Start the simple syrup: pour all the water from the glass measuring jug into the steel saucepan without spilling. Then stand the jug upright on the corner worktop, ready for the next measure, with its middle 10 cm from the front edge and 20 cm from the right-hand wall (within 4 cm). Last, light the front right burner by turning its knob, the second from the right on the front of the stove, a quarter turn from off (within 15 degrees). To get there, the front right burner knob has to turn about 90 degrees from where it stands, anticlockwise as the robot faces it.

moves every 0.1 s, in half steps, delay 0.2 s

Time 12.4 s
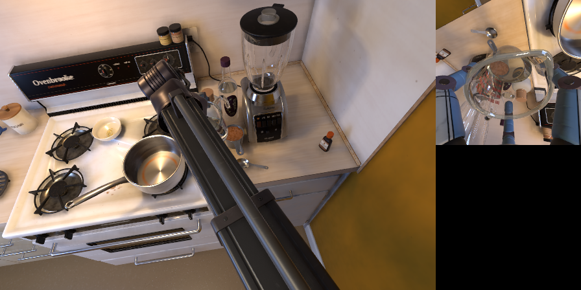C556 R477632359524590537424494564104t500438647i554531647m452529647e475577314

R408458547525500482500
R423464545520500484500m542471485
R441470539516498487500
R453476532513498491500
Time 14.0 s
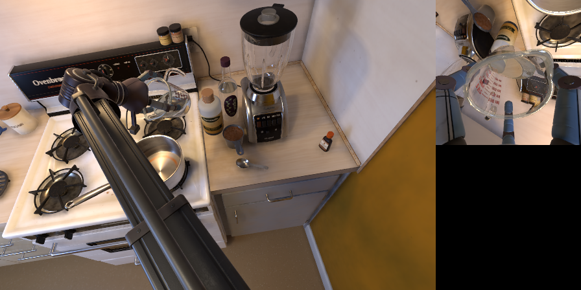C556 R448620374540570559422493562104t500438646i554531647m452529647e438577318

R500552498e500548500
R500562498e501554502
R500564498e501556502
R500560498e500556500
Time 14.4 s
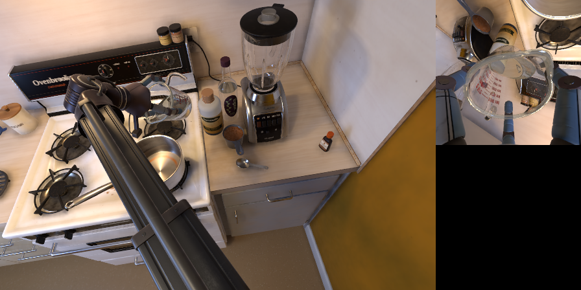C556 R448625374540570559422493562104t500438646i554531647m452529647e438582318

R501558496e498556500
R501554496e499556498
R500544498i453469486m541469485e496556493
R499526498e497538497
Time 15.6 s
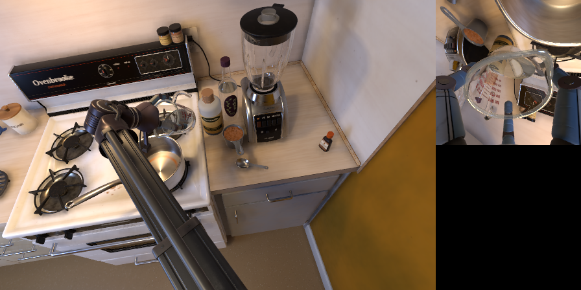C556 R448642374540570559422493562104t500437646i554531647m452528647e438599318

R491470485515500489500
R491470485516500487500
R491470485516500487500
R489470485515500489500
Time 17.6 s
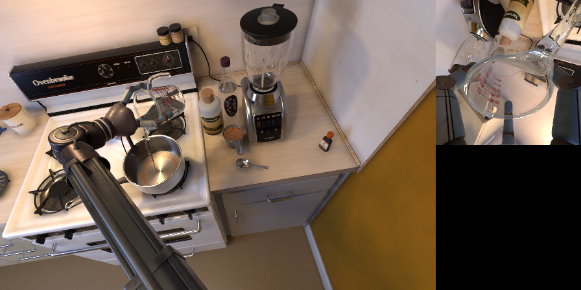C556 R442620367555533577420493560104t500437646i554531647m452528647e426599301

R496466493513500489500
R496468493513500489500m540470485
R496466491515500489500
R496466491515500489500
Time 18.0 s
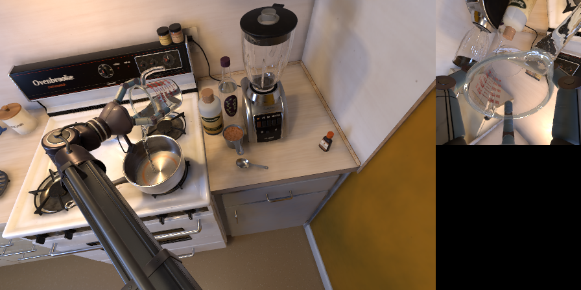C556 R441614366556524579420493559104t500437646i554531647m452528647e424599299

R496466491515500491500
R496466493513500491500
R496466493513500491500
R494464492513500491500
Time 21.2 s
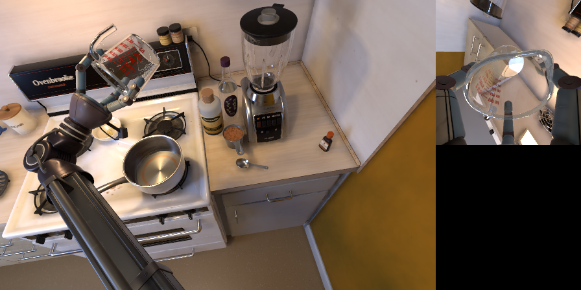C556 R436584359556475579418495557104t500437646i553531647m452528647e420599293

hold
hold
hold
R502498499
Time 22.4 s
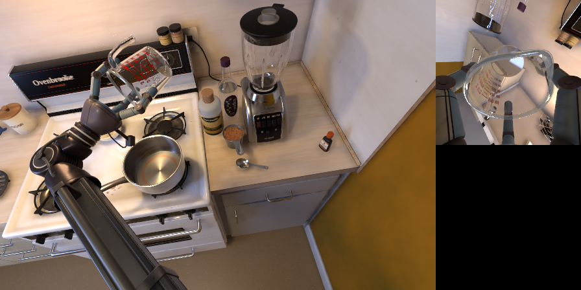C556 R442590357558485580418495557104t500437646i553531647m452528647e426599289

R604594470464500528500t501537497i453468486m538471487
R604594472464500528500
R606592473464500528500
R608592473462500530500
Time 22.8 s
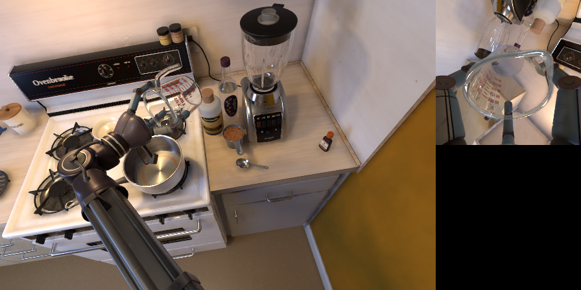C556 R460608352557514581419493559104t500437646i553531647m452528647e442599284

R612588474462500530500
R613586475462500530500
R615582477462500530500
R618580480462500530500
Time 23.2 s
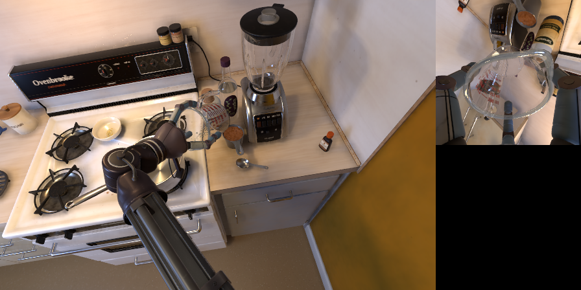C556 R476623348553538575420493560104t500437646i553531647m452528647e462599282

R622576481462500530500
R626572484462500530500
R629566489460500529500
R630560497460502529500
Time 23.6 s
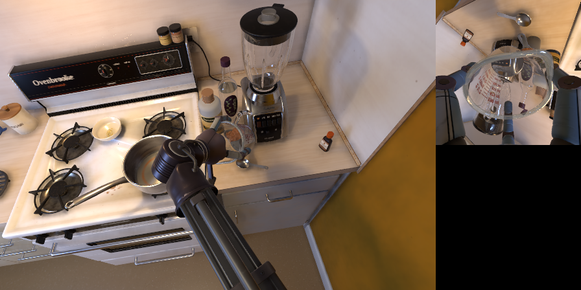C556 R496638344544563564422493562104t500437646i553531647m451528647e486599284

R634554509462502530500
R637546522461500532500
R637540536462500530500
R632532551462500530500
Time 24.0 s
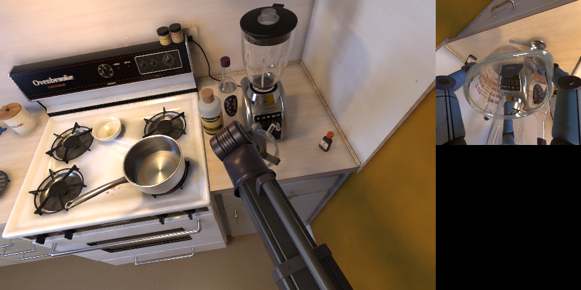C556 R518650342531583546423493564104t500437646i553531647m451527647e512599292

R620526565465500526500
R606518572469500523500
R586510569477500519500
R566506560482500514500
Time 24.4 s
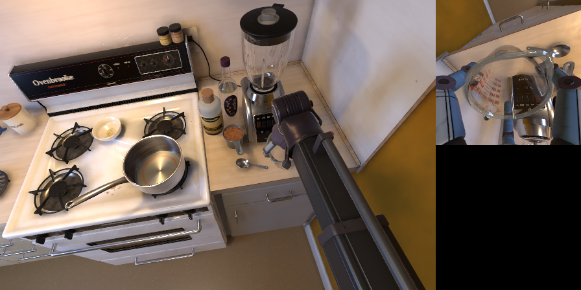C556 R544658350512597522424494565104t500437646i553531647m451527647e540599311

R545502542487500509500t501537496i454467485m538473487
R530500528493500504500
hold
hold
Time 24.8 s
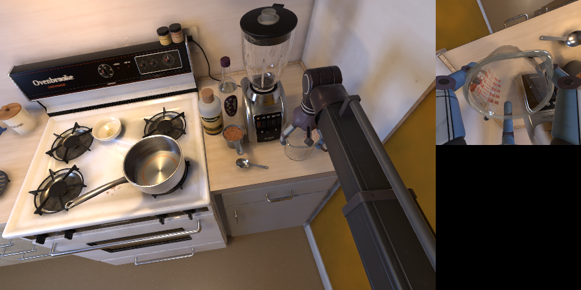C556 R556660360502600510425495566104t500437646i553531647m451527647e556599329

R502500500500500500500
hold
hold
hold
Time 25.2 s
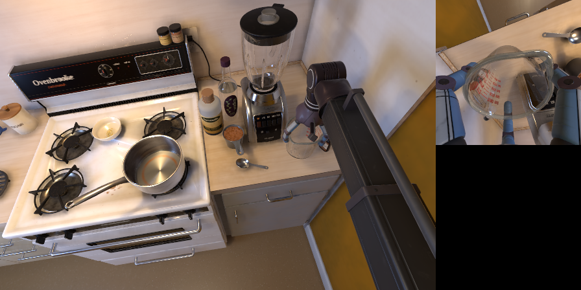C556 R558660362501600508425495566104t500437646i553531647m451527647e558599332

hold
R499498498
hold
R498498500t501537497i455466486
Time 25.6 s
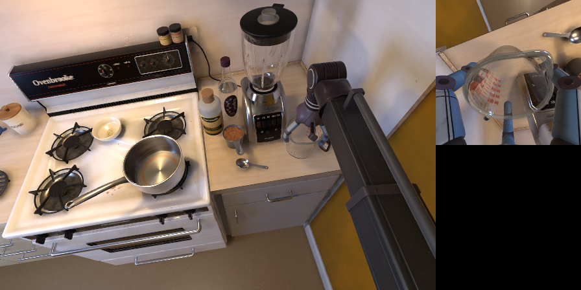C556 R558660362501600508425495566104t500437646i553531647m451527647e558599332

hold
hold
hold
R500500498
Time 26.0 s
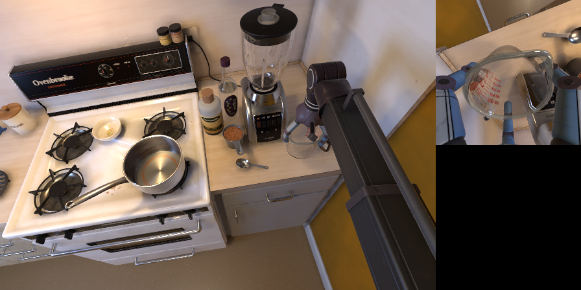C556 R558660362501600508425495566104t500437646i553531647m451527647e558599332

R500510498e502514500
R500526498t501538497m538474488e502530500
R500546500e501542502
R500558500e501552502
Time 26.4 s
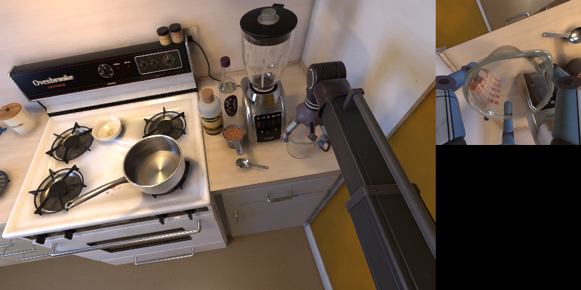C556 R558660362501600508425495566104t500437646i553531647m451527647e558599332

R500562500e501556502
R500558498e500556502
R500544498500500500500e500548500
Re500528500
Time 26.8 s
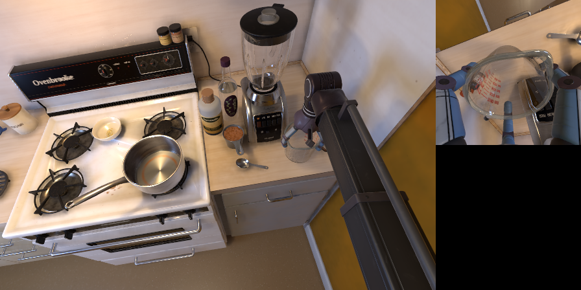C556 R558669362501600508425495566104t500437647i553531647m451527647e558607332

hold
hold
Ri455465485
hold
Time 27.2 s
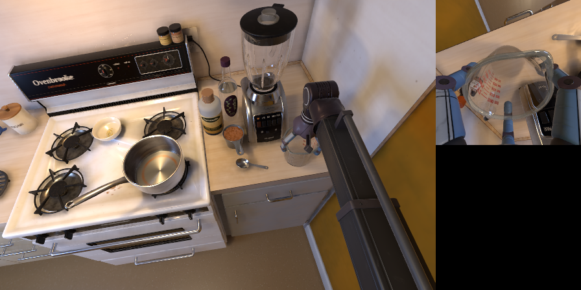C556 R558674362500600508425495566104t500437647i553531647m451528647e558613332

hold
Rt500502501i489490501m502498501
Rt500495502i507504501m491505501
Rt500497502m490506500
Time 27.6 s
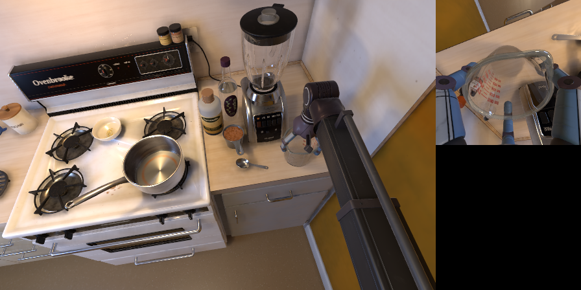C556 R558674362500600508425495566104t500437647i553531647m451527647e558613332

Rt500499502i508504500m489508499
R500504502t500496501i508504499m491506499
Rt500494500i507504499m494503500
Rt500490498i506504499m495502500
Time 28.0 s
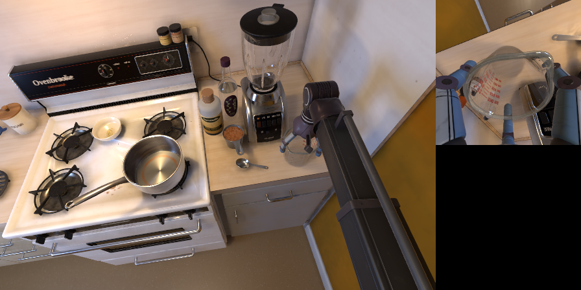C556 R558674362501600508425495566120t500432648i559534648m442533647e558613332

Rt500487496
Rt500488496i502501500m498501500
R500500500t500497499m499501500
Rt500503501m499502500
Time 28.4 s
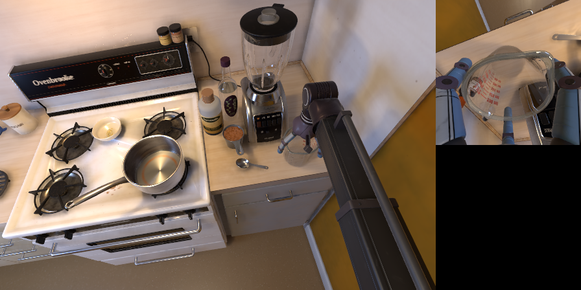C556 R558675362501600508425495566136t500424647i566538647m435537647e558613332

Rt500506502
hold
R500498500
R500490500e500490500
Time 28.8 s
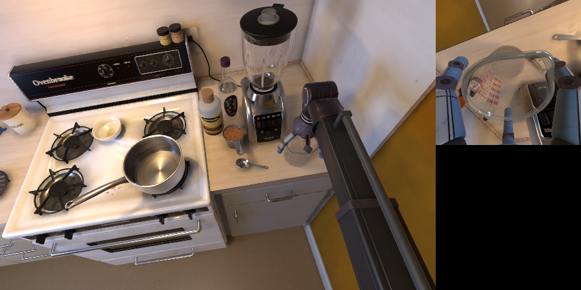C556 R558675362501600508425495566142t500419646i568539647m433539647e558613332

R500474500e500474500
R500454500e500458500
R500440500e500448500
R500436500e500444498
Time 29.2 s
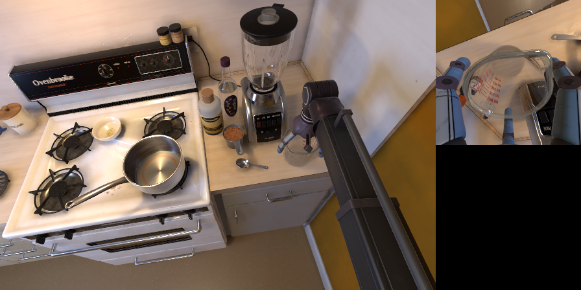C556 R558674362501600508425495566140t500421647i568539647m433539647e558612332

R500440500e500444500
R500452500e500452502
hold
hold
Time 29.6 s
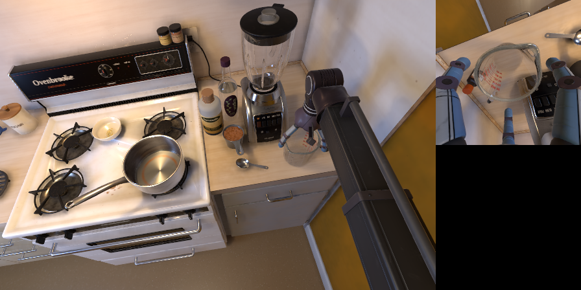C556 R558665362501600508425495566140t500421647i568539647m433539647e558602332

hold
R492502492t500501500
R480500483t500506500i495497500m505497500
R460500463502500500500t500512500i490494500m510494500
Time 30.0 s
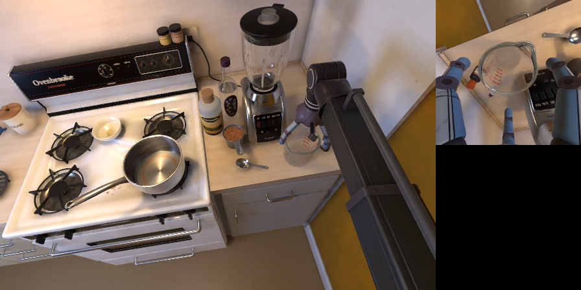C556 R558660362501600508425495566140t500421647i568539647m433539647e558599332

R439498448504498501500t500511500
R414498425506496501500t500508499i491495499m509495499
R392498411508494500500t500505500i491495500m509495500
R373496407514492501500t500504500i491495500m510494500
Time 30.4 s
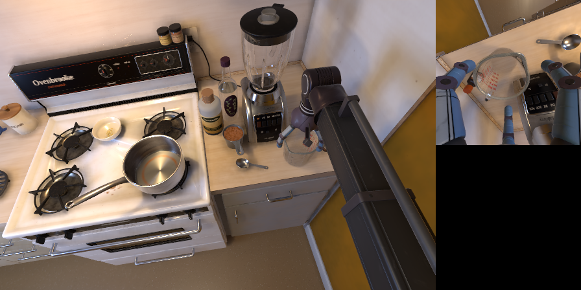C556 R554660358501600508425495566124t500430647i560535647m440535647e553599326

R361492414522488501500t500506500i490494500m510494500
R351484434537480501500t500507500i490494500m510494500
R348472458550472498500t500508500i490494500m510494500
R352456484563466495500t500508500i490494500m510494500
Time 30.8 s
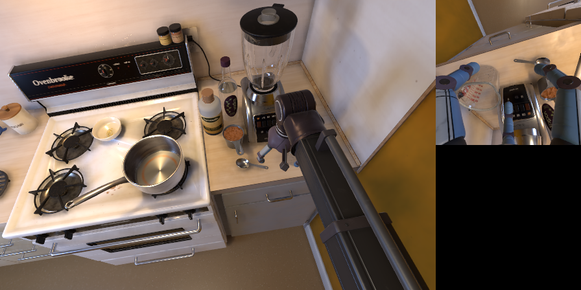C556 R532660342500599517422489561100t500438647i549528647m452528647e536599307

R361440505570464493500t500508500i490494500m510494500
R374422516575464490500t500508500i489494500m510494500
R384408519576464486500t500510500i490494500m510494500
R392394510577468482500t500512500i495497500m505497500
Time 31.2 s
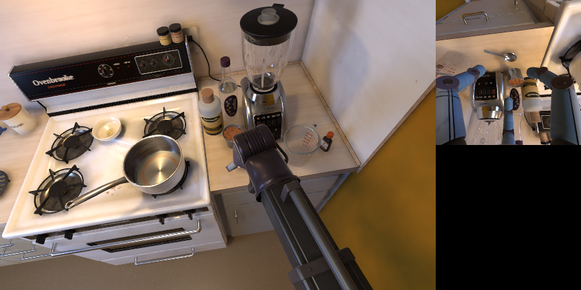C556 R506653338497588548412475540075t500448647i537521647m463521647e516599285

R393384500577472480500t500512500i496498500m504498500
R395378484576476478500t500512500
R393378467572480477500t500507498i488493496m512493496
R393384449565486477500t500501500i499499500m501499500
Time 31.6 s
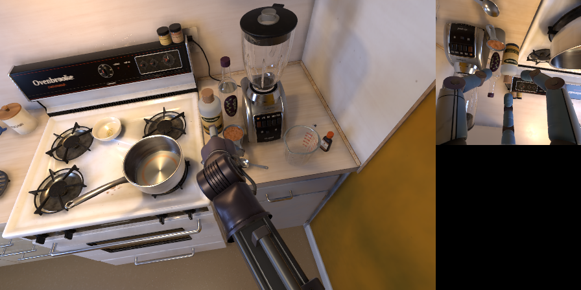C556 R487635341492559580404473510053t500461647i528516647m472516647e503599270

R393392434559490480500t500501500
R391404417550494481500t500501501
R389418407543496484500
R388436396534498488500i501501500m499501500
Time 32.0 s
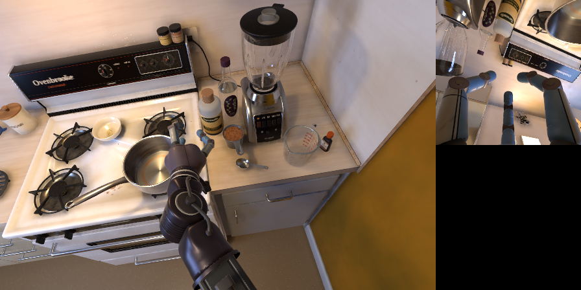C556 R470617336489530595401485493041t500467646i523513646m477513646e490599255

R387450392527498492500
R390466394518500494500
R397476400511500497500
R412486414507500498500
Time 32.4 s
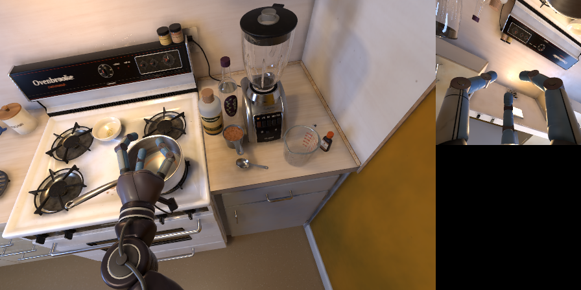C556 R451604319488508599401497488045t500469647i526515647m474515647e474599239

R429490431504500499500
R450494451
R468496469
R483498484
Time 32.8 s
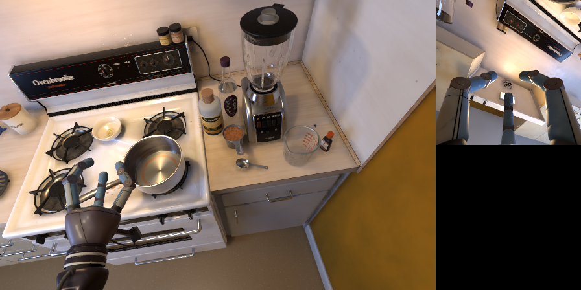C556 R432600301488501599401500488046t500469647i527515647m473515647e460599226

hold
R499498498500500500500
R500500500
hold
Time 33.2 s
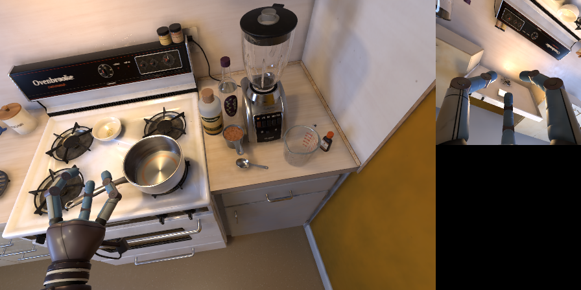C556 R428599297488500599401500488046t500469647i527515647m473515647e457599223

hold
hold
R501500502
hold
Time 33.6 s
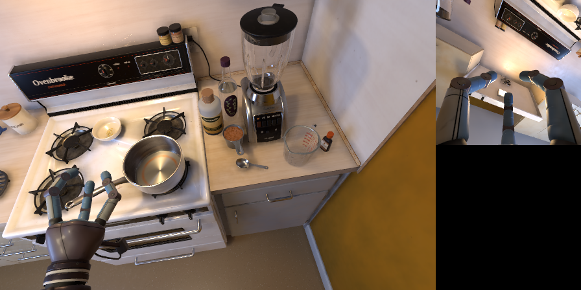C556 R428599297488500599401500488046t500469647i527515647m473515647e456599223

hold
hold
hold
R500502500
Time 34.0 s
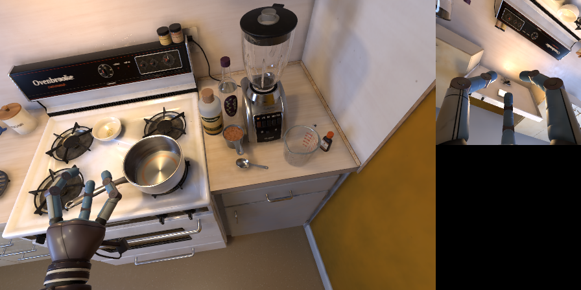C556 R428599297488500599401500488046t500469647i527515647m473515647e457599223

R500508500e502510500
R500516500e502518500
R500526500e502528500
R500534500e502536500
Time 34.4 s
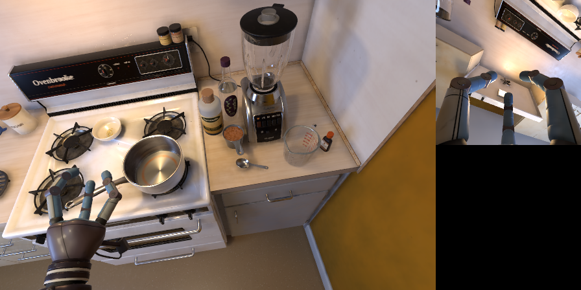C556 R428599297488500599401500488046t500469647i527515647m473515647e457599223

R500542500e502544500
R502550500e502548500
R500556500e502552500
R500564500e502556500
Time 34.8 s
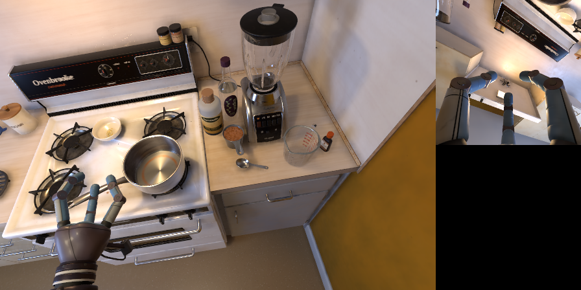C556 R428605297488500599401500488046t500469647i527515647m473515647e457605223

R500568500e500556500
R500566500e502556500
R500562500e502556500
R500562500e502556500
